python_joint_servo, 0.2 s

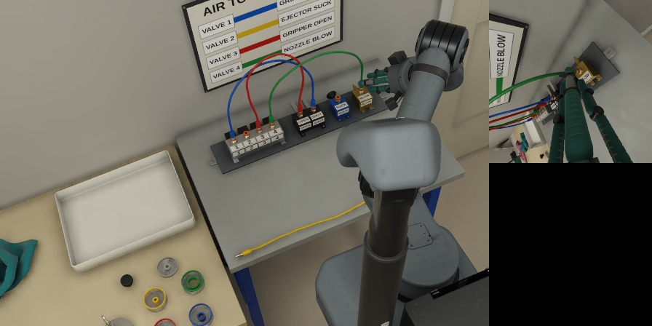R joints 6 42 61 96 72 54 -132, 680 -224 111, 69 30 -65, 4 -92 -38, 28. Torso joints 867. Base. Camera -339 367 1403, 57 -11 -81, -35 -93 -13
arm.servo_j([0.111, 0.740, 1.059, 1.675, 1.258, 0.939, -2.307])
arm.gripper.move(0.028)
torso.move(0.867)
base.move(0.000, 0.000, 0.000)

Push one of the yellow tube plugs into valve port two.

arm.servo_j([0.050, 0.853, 0.933, 1.863, 1.261, 0.933, -2.389])
